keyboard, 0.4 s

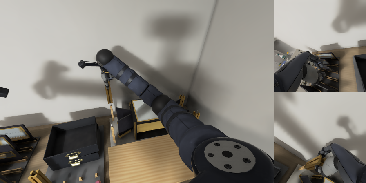R -169 376 599, 0 100 0, -21 0 98, 22, tips 16 27 124, 23 64 126, 7 64 125, -10 43 56, -22 41 51. L -537 379 302, -5 100 3, 75 6 -66, 17, tips 15 -31 125, 24 -63 126, 6 -63 126, -10 -40 66, -22 -39 59. Base. Head -43 35. Camera 688, 0 57 82, 100 0 0

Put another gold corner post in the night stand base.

R> a1 f21 w1 e1 x15 L> x1
